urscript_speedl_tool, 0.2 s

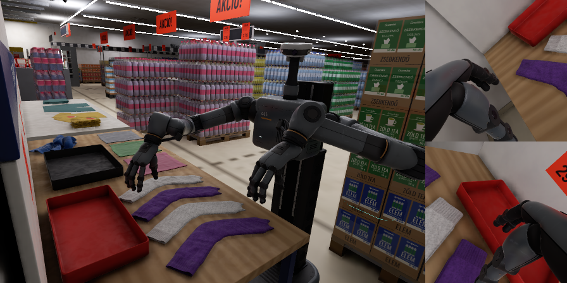R -219 404 809, 0 100 0, -43 0 -90, 88, tips 17 -4 124, 28 100 125, 6 101 125, -17 98 121. L 164 313 607, 1 100 0, 84 -1 54, 88, tips 17 4 124, 28 -100 125, 6 -101 125, -17 -98 121. Base. Camera 537, 1 29 96, 100 -4 0

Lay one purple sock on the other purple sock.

speedl(in_tool([0.000, -0.001, 0.042, 0.00, 0.00, 0.00]), a=5) # right
rq_move(37) # right
set_thumb([-0.003, -0.032, -0.009]) # right
set_index([0.000, 0.001, -0.008]) # right
set_middle([0.000, -0.018, 0.002]) # right
set_ring([0.001, -0.011, 0.000]) # right
speedl(in_tool([0.153, -0.061, 0.081, -0.01, 0.03, 0.10]), a=5) # left
rq_move(37) # left
set_thumb([-0.003, 0.031, -0.009]) # left
set_index([0.000, -0.001, -0.008]) # left
set_middle([0.000, 0.018, 0.002]) # left
set_ring([0.001, 0.011, 0.000]) # left
set_base([0.000, 0.000, 0.00])
